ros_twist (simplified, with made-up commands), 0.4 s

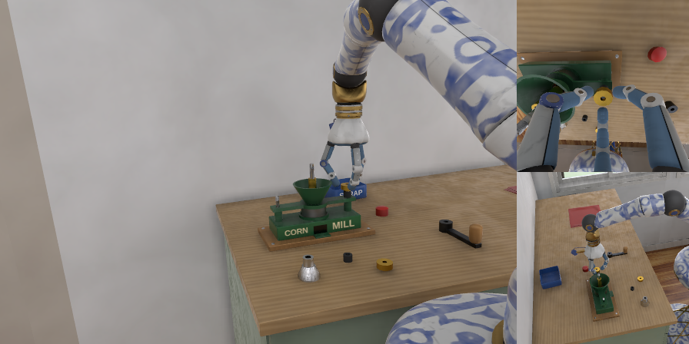R 623 6 116, -1 5 -100, -51 -86 -4, 34, tips 0 -25 147, 22 13 147, -22 12 146. Base. Camera -213 364 369, 96 -17 -23, -19 -98 -8

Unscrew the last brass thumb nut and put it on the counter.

twist: {linear: {x: -0.001, y: 0.000, z: -0.014}, angular: {x: -0.01, y: 0.08, z: -2.05}}
gripper: {position: 0.034}
thumb: {thumb_x: 0.000, thumb_y: 0.000, thumb_z: 0.000}
index: {index_x: 0.000, index_y: 0.000, index_z: 0.000}
middle: {middle_x: 0.000, middle_y: 0.000, middle_z: 0.000}
cmd_vel: {linear: {x: 0.000, y: 0.000}, angular: {z: 0.000}}
